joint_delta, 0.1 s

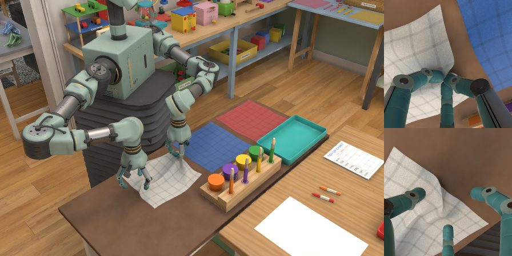R joints 65 87 -76 137 -130 101 34, 282 -392 47, 0 0 -100, -97 24 0, 74, tips 0 -45 147, 39 22 147, -39 23 147. L joints 80 -17 -86 80 -139 116 124, 370 -207 59, 0 0 -100, 40 91 0, 1, tips 0 1 145, 13 -8 143, -7 -6 143. Torso joints 261. Base. Camera 869 -1228 1009, -32 74 -59, 92 39 -1

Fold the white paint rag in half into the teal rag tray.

R496502500502499495393501t500500500i500500500m500500500 L500500500500500500500499t500488493i489507494m511508493 B500500500
